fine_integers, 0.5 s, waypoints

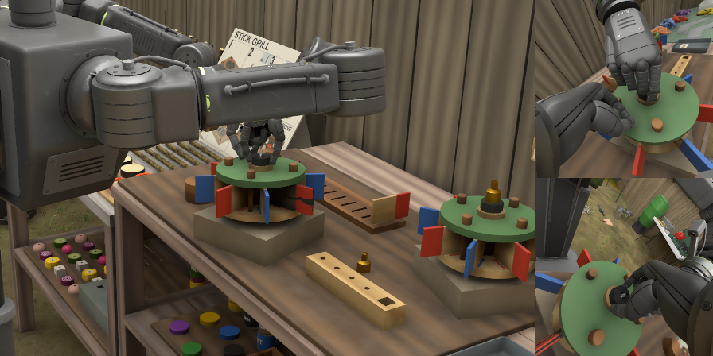R 461 -36 168, 0 0 -100, -59 81 0, 17, tips 14 19 104, 12 60 105, 6 38 53, -9 35 47, -18 35 43. L 477 23 154, -27 -32 -91, -74 67 -1, 0, tips 17 -33 103, 14 -46 103, 6 -37 60, -8 -34 54, -18 -33 48. Base. Camera -557 -1137 705, 64 68 -36, 74 -68 3
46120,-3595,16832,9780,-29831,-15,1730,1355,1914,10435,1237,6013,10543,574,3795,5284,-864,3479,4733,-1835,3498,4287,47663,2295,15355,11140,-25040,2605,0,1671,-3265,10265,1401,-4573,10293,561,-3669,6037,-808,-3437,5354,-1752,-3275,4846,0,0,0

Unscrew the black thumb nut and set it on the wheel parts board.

46275,-3586,16826,4434,-31056,-13,2396,1338,1331,10455,1191,6622,10565,575,3747,5430,-791,3414,4808,-1781,3409,4353,47469,2297,14477,11136,-24980,2534,609,1292,-2601,10456,1259,-5307,10537,560,-3664,6041,-813,-3445,5356,-1724,-3268,4846,-3,-17,-1
